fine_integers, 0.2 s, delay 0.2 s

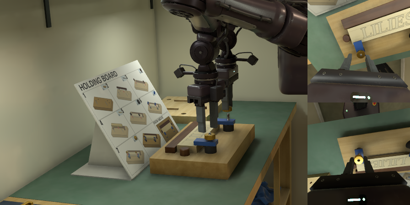R 307 -101 130, 0 0 -100, 12 99 0, 29. L 323 124 126, 0 0 -100, -44 -90 0, 42. Base. Camera 31 1461 514, 31 -92 -22, -95 -30 -6
30706,-10111,13027,1922,31326,-39,2864,32257,12409,12561,-30560,7105,19,4203,0,0,0

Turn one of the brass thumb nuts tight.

30415,-9688,12872,1660,31334,-73,24,31974,11923,12241,-30593,7253,65,4203,0,-6,4
